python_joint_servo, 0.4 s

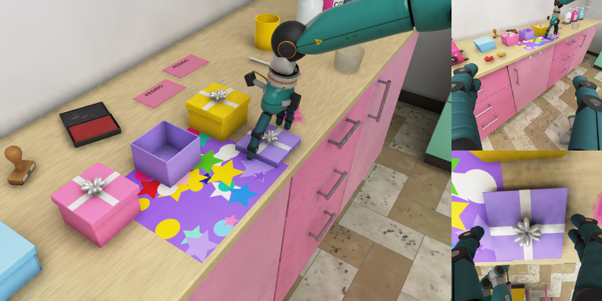R joints 83 132 -94 91 -62 58 -73, 277 -700 28, 9 -8 -99, -71 -71 0, 121, tips 0 -70 146, 12 68 147, -12 68 147. L joints 55 41 14 123 -74 83 -115, 427 103 223, 9 -96 -27, -99 -7 -7, 126, tips 0 75 145, 12 -74 147, -12 -74 147. Torso joints 394. Camera 482 -20 584, -12 -75 -65, -99 16 0
right.servo_j([1.449, 2.300, -1.637, 1.587, -1.078, 1.013, -1.269])
right.gripper.move(0.121)
right.move_thumb(0.000, -0.070, 0.146)
right.move_index(0.012, 0.068, 0.147)
right.move_middle(-0.012, 0.068, 0.147)
left.servo_j([0.968, 0.710, 0.246, 2.150, -1.296, 1.454, -2.002])
left.gripper.move(0.126)
left.move_thumb(0.000, 0.075, 0.145)
left.move_index(0.012, -0.074, 0.147)
left.move_middle(-0.012, -0.074, 0.147)
torso.move(0.394)

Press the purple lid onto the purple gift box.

right.servo_j([1.447, 2.290, -1.658, 1.585, -1.074, 0.988, -1.274])
right.move_middle(-0.012, 0.069, 0.147)
